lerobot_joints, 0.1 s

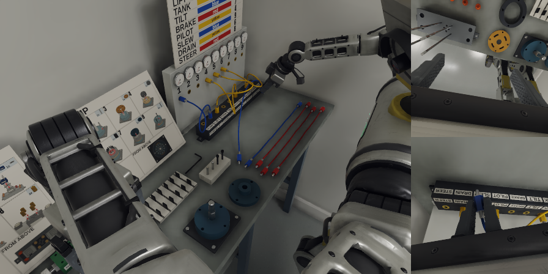R joints 63 77 -79 92 75 -46 2, 509 -447 98, 51 3 -86, -27 95 -13, 15. L joints -16 118 21 100 117 -89 19, 386 406 317, 0 0 -100, 0 -100 0, 110. Torso joints 435. Base. Camera 117 502 735, 45 -60 -67, -82 -57 -4
{"right_j1.pos": 63.4, "right_j2.pos": 76.8, "right_j3.pos": -78.9, "right_j4.pos": 92.0, "right_j5.pos": 74.6, "right_j6.pos": -45.8, "right_j7.pos": 2.2, "right_grip.pos": 14, "left_j1.pos": -15.9, "left_j2.pos": 117.9, "left_j3.pos": 21.4, "left_j4.pos": 100.0, "left_j5.pos": 117.0, "left_j6.pos": -88.6, "left_j7.pos": 18.8, "left_grip.pos": 100, "t1.pos": 434.7, "forward.pos": 0.0, "left.pos": 0.0, "turn_left.pos": 0.0}

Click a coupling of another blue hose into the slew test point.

{"right_j1.pos": 60.3, "right_j2.pos": 73.5, "right_j3.pos": -77.4, "right_j4.pos": 86.0, "right_j5.pos": 76.0, "right_j6.pos": -34.2, "right_j7.pos": 7.1, "right_grip.pos": 0, "left_j1.pos": -15.9, "left_j2.pos": 117.9, "left_j3.pos": 21.4, "left_j4.pos": 100.0, "left_j5.pos": 117.0, "left_j6.pos": -88.6, "left_j7.pos": 18.8, "left_grip.pos": 100, "t1.pos": 434.7, "forward.pos": 0.2, "left.pos": 0.0, "turn_left.pos": 0.0}
